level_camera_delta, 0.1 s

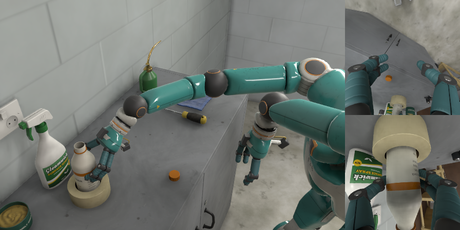R -260 695 656, -62 61 -49, 60 -2 -80, 58, tips 0 -37 145, 12 38 146, -12 37 146. L 203 676 636, -17 98 7, 0 7 -100, 61, tips 0 40 146, 12 -38 147, -12 -39 147. Camera 796, 0 60 80, 100 1 0

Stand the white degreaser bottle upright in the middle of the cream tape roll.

R500500500500500500502t500498500i500502500m500502500 L500500500500500500501t500500500i500500499m500500500
